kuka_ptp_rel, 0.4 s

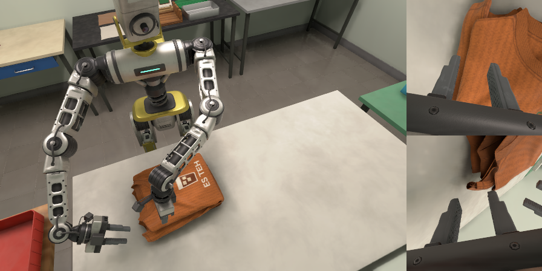R joints 63 33 -92 29 -23 72 -66, 566 -232 75, 15 84 -53, -63 49 60, 36. L joints 77 -5 -89 47 79 -69 -28, 555 -80 130, 14 -19 -97, -98 -18 -11, 37. Torso joints 483. Base. Camera 862 19 912, -61 14 -78, 27 96 -4

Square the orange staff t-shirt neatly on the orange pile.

R: PTP_REL {A1 0.27, A2 -0.03, A3 -0.82, A4 0.87, A5 0.24, A6 -1.25, A7 6.95}
L: PTP_REL {A1 -2.06, A2 -3.00, A3 0.70, A4 -6.17, A5 0.23, A6 2.24, A7 -3.49}
